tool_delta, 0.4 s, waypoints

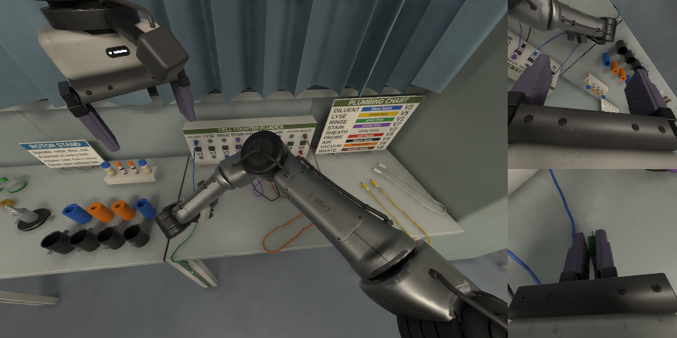R -154 543 343, 43 50 75, 87 0 -50, 12. L -144 129 207, 0 100 0, -76 0 -65, 94. Base. Camera 607, 0 74 67, 100 0 0

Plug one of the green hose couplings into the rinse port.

R585468551531501483488 L500499500 B500500500
